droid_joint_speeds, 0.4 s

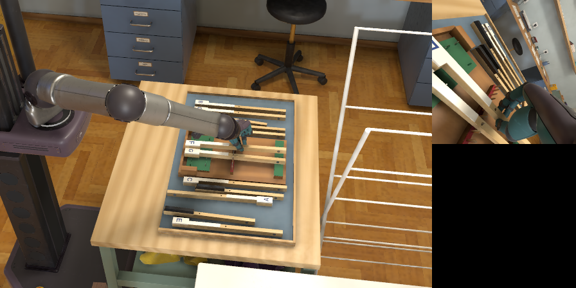R joints 29 70 47 81 -3 26 -108, 648 119 75, 36 2 -93, -1 100 2, 7, tips 15 35 124, 24 57 125, 6 57 125, -10 43 56, -22 41 51. Torso joints 723. Base. Camera 685 -1218 1456, -6 69 -72, 99 11 2

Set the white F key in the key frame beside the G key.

[-0.02, 0.02, -0.01, -0.04, -0.02, 0.05, -0.01, 1.00, 0.000, 0.000, 0.000, 0.000, 0.000, 0.000, 0.000, 0.000, 0.000, 0.000, 0.000, 0.000, 0.000, 0.000, 0.000, 0.000, 0.000, 0.000, 0.000]
